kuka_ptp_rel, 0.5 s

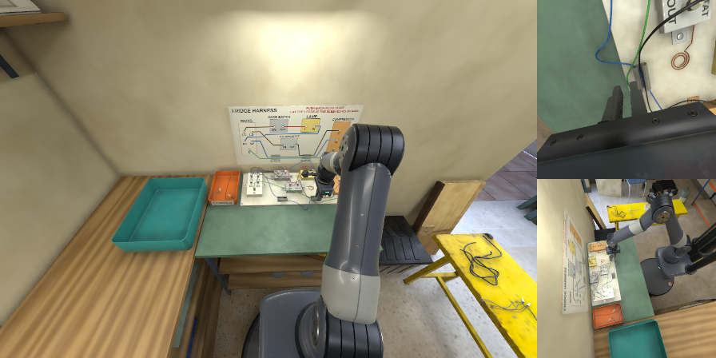R joints 10 49 79 1 50 -103, 563 -84 66, 4 0 -100, 100 5 4, 14. Torso joints 480. Base. Head 0 45. Camera 23 153 728, 71 0 -71, 0 -100 0

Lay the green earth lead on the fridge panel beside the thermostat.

PTP_REL {A1 0.81, A2 3.94, A3 1.34, A4 0.74, A5 -6.95, A6 -0.93}
GRIP(11.3)
